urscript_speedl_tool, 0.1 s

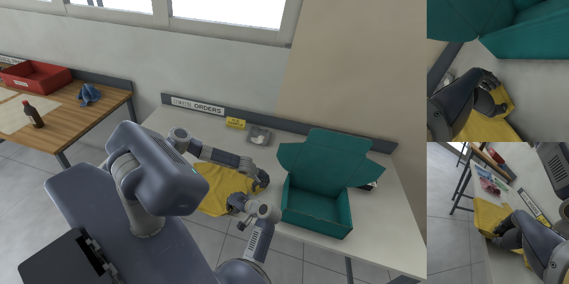R 108 867 532, -17 96 20, -62 -26 74, 0, tips 15 39 125, 22 52 126, 3 49 126, -12 47 122, -28 49 109. L 265 901 680, 0 100 -1, -88 -1 -47, 45, tips 15 -17 124, 21 -77 125, 4 -77 125, -12 -78 121, -27 -79 109. Base. Camera 923, 2 66 75, 100 -4 0

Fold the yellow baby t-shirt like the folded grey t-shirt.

speedl(in_tool([0.000, 0.000, 0.000, 0.00, 0.00, 0.00]), a=5) # right
rq_move(254) # right
set_thumb([0.000, 0.000, 0.000]) # right
set_index([0.000, 0.000, 0.000]) # right
set_middle([0.000, 0.000, 0.000]) # right
set_ring([0.000, 0.000, 0.000]) # right
set_little([0.000, 0.000, 0.000]) # right
speedl(in_tool([0.001, -0.001, 0.035, 0.00, 0.00, 0.00]), a=5) # left
rq_move(135) # left
set_thumb([0.000, 0.000, 0.000]) # left
set_index([0.000, 0.000, 0.000]) # left
set_middle([0.000, 0.000, 0.000]) # left
set_ring([0.000, 0.000, 0.000]) # left
set_little([0.000, 0.000, 0.000]) # left
set_base([0.000, 0.000, 0.00])
